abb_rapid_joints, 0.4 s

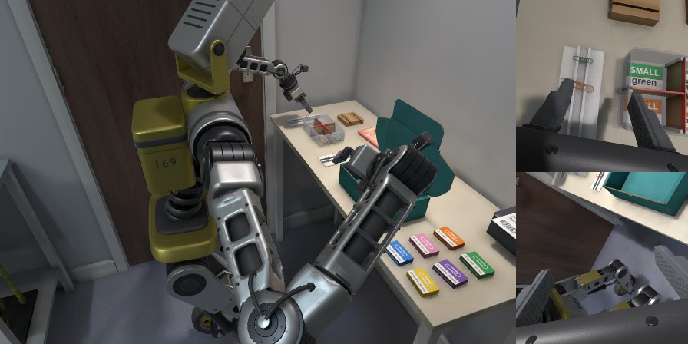R joints -11 76 32 126 -51 78 -4, 317 -234 286, 14 78 -61, 69 -52 -51, 110. L joints 57 85 -74 86 -91 38 -1, 487 525 79, 57 -3 -82, -3 -100 1, 60. Torso joints 380. Base. Camera -12 -759 720, 17 80 -58, 97 -24 -4
T_ROB_R: MoveAbsJ [-10.6,76.1,32.3,126.1,-51.2,77.7,-4.1], vmax, fine, tool0;
T_ROB_R: g_MoveTo 110.0;
T_ROB_L: MoveAbsJ [57.0,84.8,-73.6,86.4,-90.7,38.4,-0.9], vmax, fine, tool0;
T_ROB_L: g_MoveTo 60.1;
Set_torso [380.0];
Set_base [0.0,0.0,0.0];

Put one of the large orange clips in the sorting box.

T_ROB_L: MoveAbsJ [54.2,85.3,-73.6,79.9,-78.1,33.5,-17.2], vmax, fine, tool0;
Set_base [0.3,-0.2,0.0];
